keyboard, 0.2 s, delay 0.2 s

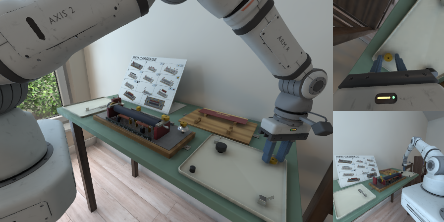R 327 284 370, 0 100 1, -99 0 -14, 36. Base. Camera 307, 1 37 93, 100 -4 0

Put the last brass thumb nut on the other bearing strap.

> x36
